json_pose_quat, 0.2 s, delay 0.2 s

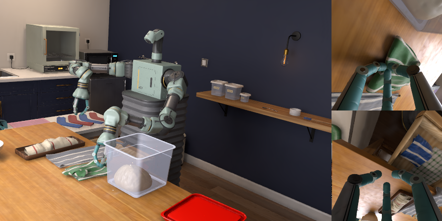R 464 -194 1008, 17 1 -99, 1 100 1, 27, tips 0 -22 147, 19 11 146, -18 10 146. L 671 342 919, 41 21 -89, 40 83 38, 2, tips 0 10 144, 8 -5 144, -8 -2 143. Base. Camera 1530 1517 1579, -71 -66 -25, -70 71 9
{"right": {"position": [0.464, -0.194, 1.008], "rotation": [0.086, 0.005, 0.996, 0.005], "gripper": 0.027, "thumb": [0.000, -0.022, 0.147], "index": [0.019, 0.011, 0.146], "middle": [-0.018, 0.010, 0.146]}, "left": {"position": [0.671, 0.342, 0.919], "rotation": [0.177, 0.242, 0.941, 0.158], "gripper": 0.002, "thumb": [0.000, 0.010, 0.144], "index": [0.008, -0.005, 0.144], "middle": [-0.008, -0.002, 0.143]}, "base": [0.000, 0.000, 0.000]}

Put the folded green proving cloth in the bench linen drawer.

{"right": {"gripper": 0.026, "thumb": [0.000, -0.021, 0.147]}, "left": {"position": [0.674, 0.342, 0.937], "rotation": [0.171, 0.242, 0.944, 0.147], "gripper": 0.000, "thumb": [0.000, 0.002, 0.140], "index": [-0.003, 0.001, 0.138], "middle": [0.002, 0.001, 0.138]}}
